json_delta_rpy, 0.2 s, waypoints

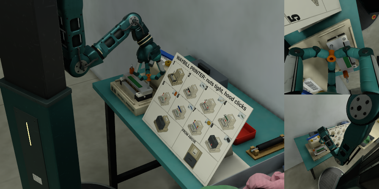R 323 -146 130, 0 0 -100, -19 98 0, 15, tips 0 -16 135, 14 8 135, -13 8 135. Base. Camera -843 -955 994, 68 49 -55, 59 -81 0

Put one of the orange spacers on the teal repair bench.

{"arm": {"position": {"x": 0.8, "y": 12.5, "z": 24.9}, "rotation": {"roll": 0.0, "pitch": 0.0, "yaw": 1.5}, "grip": 0.00, "thumb": {"thumb_x": 0.0, "thumb_y": 3.6, "thumb_z": -1.9}, "index": {"index_x": -6.4, "index_y": -3.8, "index_z": -4.1}, "middle": {"middle_x": 6.6, "middle_y": -4.0, "middle_z": -4.1}}}
